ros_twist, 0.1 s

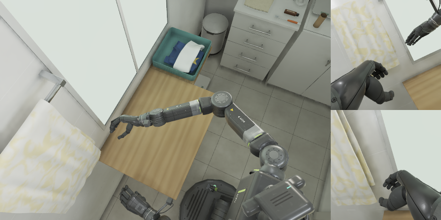R 675 -71 291, 30 83 -47, 94 -19 28, 32, tips 15 24 125, 21 71 125, 4 72 125, -13 72 122, -27 74 109. L 491 125 201, 65 -27 -71, -74 -3 -67, 49, tips 15 -15 124, 21 -79 125, 4 -79 126, -13 -80 122, -27 -81 109. Base. Camera 257 109 1405, 21 -33 -92, -89 -46 -4

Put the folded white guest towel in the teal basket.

right_twist: {linear: {x: 0.094, y: 0.038, z: 0.041}, angular: {x: 0.50, y: 0.20, z: -0.06}}
right_gripper: {position: 0.031}
right_thumb: {thumb_x: 0.001, thumb_y: -0.009, thumb_z: -0.006}
right_index: {index_x: 0.000, index_y: 0.000, index_z: 0.000}
right_middle: {middle_x: 0.000, middle_y: -0.011, middle_z: 0.000}
right_ring: {ring_x: 0.000, ring_y: 0.000, ring_z: 0.000}
right_little: {little_x: 0.000, little_y: -0.011, little_z: 0.000}
left_twist: {linear: {x: 0.000, y: 0.000, z: 0.000}, angular: {x: 0.00, y: 0.00, z: 0.00}}
left_gripper: {position: 0.049}
left_thumb: {thumb_x: 0.000, thumb_y: 0.000, thumb_z: 0.000}
left_index: {index_x: 0.000, index_y: 0.000, index_z: 0.000}
left_middle: {middle_x: 0.000, middle_y: 0.000, middle_z: 0.000}
left_ring: {ring_x: 0.000, ring_y: 0.000, ring_z: 0.000}
left_little: {little_x: 0.000, little_y: 0.000, little_z: 0.000}
cmd_vel: {linear: {x: 0.000, y: 0.000}, angular: {z: 0.00}}
